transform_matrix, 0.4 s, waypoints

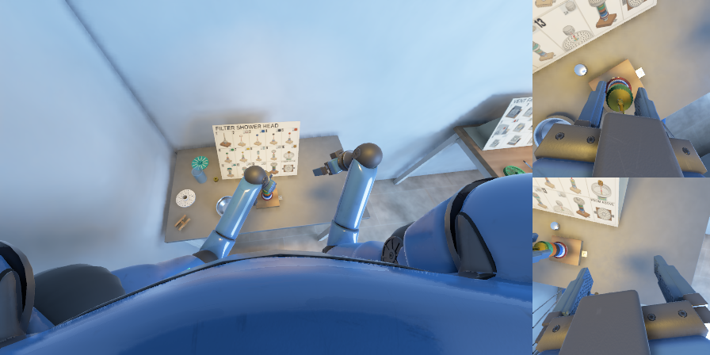R 458 -299 275, 41 15 -90, 34 -94 0, 94. L 467 -61 149, 28 -24 -93, -66 -75 0, 45. Base. Camera 95 -8 905, 48 -6 -88, -12 -99 0
right matrix: 0.844 0.342 0.412 0.458 0.308 -0.940 0.149 -0.299 0.438 0.001 -0.899 0.275; gripper: 0.094
left matrix: 0.702 -0.657 0.275 0.467 -0.611 -0.754 -0.240 -0.061 0.365 0.000 -0.931 0.149; gripper: 0.045
base: 0.000 0.000 0.000

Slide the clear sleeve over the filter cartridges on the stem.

right matrix: 0.844 0.342 0.412 0.457 0.308 -0.940 0.149 -0.299 0.438 0.001 -0.899 0.275
left matrix: 0.726 -0.624 0.289 0.446 -0.581 -0.781 -0.228 -0.016 0.369 -0.002 -0.930 0.164; gripper: 0.081
